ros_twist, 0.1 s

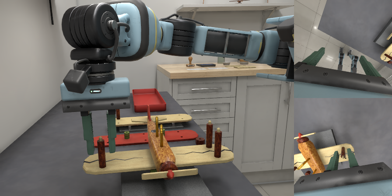R 651 -147 110, 0 0 -100, 97 -24 0, 27. L 445 169 202, 0 0 -100, 0 -100 0, 110. Base. Camera 713 254 288, -35 -91 -22, -93 36 -3

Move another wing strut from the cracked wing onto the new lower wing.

right_twist: {linear: {x: 0.000, y: 0.000, z: 0.000}, angular: {x: 0.00, y: 0.00, z: 0.00}}
right_gripper: {position: 0.027}
left_twist: {linear: {x: 0.000, y: 0.000, z: 0.000}, angular: {x: 0.00, y: 0.00, z: 0.00}}
left_gripper: {position: 0.110}
cmd_vel: {linear: {x: 0.000, y: 0.000}, angular: {z: 0.00}}
